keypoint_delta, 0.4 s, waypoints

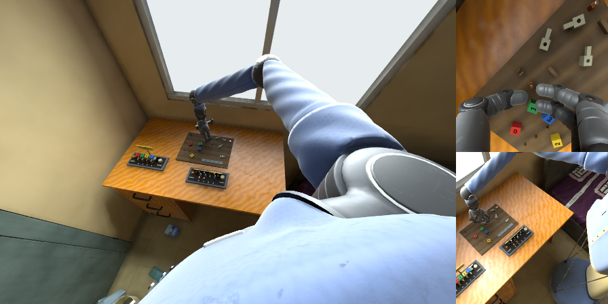R -175 862 775, 0 100 -1, 53 -1 -85, 12, tips 0 -18 159, 15 16 160, -15 17 160. Base. Head -30 53. Camera 1666, 0 80 60, 100 0 0

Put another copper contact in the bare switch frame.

R499531499497501505501501497t500500500i500500500m500500500 B500500500
